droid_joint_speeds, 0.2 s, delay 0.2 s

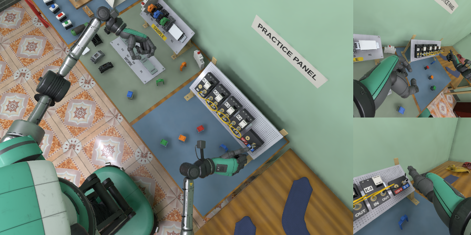R joints 54 39 -47 104 -6 -81 115, 668 -225 136, 72 13 -68, 43 -85 30, 0, tips 65 96 80, 22 55 80, 5 56 84, -12 52 79, -29 49 69. L joints 79 39 -30 47 102 -93 14, 621 271 239, -37 -80 -47, -93 29 23, 12, tips 18 -28 106, 18 -66 108, 6 -44 74, -10 -40 66, -22 -39 60. Torso joints 217. Base. Camera 382 -212 1125, 19 23 -95, 77 -64 0

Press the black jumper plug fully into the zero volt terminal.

[0.09, -0.03, 0.01, -0.07, 0.17, -0.04, -0.21, 1.00, 0.000, 0.000, 0.000, 0.000, 0.000, 0.000, 0.000, 0.000, 0.000, 0.000, 0.000, 0.000, 0.000, 0.000, 0.000, 0.01, -0.01, 0.00, -0.02, 0.00, 0.00, -0.01, 0.88, 0.000, 0.000, 0.000, 0.000, 0.000, 0.000, 0.000, 0.000, 0.000, 0.000, 0.000, 0.000, 0.000, 0.000, 0.000, 0.000, 0.000, 0.000, 0.00]
